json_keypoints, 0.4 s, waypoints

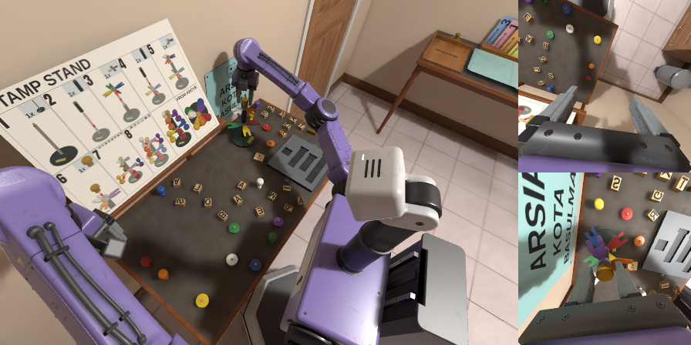R 567 -501 988, 0 0 -100, -98 -22 0, 38. L 492 252 1197, 0 0 -100, 0 100 0, 94. Base. Camera 209 272 1673, 18 -55 -81, -91 -41 8
{"right": {"points": [566.5, -500.6, 1107.7, 595.4, -494.5, 987.7, 538.4, -507.5, 987.6]}, "left": {"points": [492.1, 251.7, 1316.6, 492.1, 308.7, 1196.6, 492.1, 194.7, 1196.6]}, "base": [0.0, 0.0, 0.000]}

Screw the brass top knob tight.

{"right": {"points": [566.6, -500.7, 1108.0, 577.1, -499.9, 988.0, 556.8, -502.3, 988.0]}, "left": {"points": [492.1, 251.8, 1316.6, 492.1, 308.8, 1196.6, 492.1, 194.8, 1196.6]}}
